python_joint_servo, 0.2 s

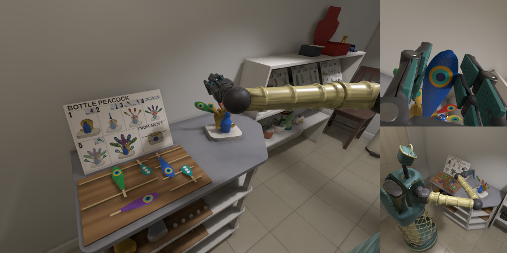R joints 83 58 89 125 -3 82 65, 814 -279 1129, 96 -26 -9, -19 -86 47, 43. Torso joints 677. Base. Camera 204 158 1376, 74 -40 -54, -45 -89 4
arm.servo_j([1.449, 1.016, 1.548, 2.181, -0.045, 1.433, 1.131])
arm.gripper.move(0.043)
torso.move(0.677)
base.move(0.000, 0.000, 0.000)

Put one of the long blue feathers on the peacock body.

arm.servo_j([1.458, 0.998, 1.544, 2.109, -0.038, 1.378, 1.133])
arm.gripper.move(0.034)
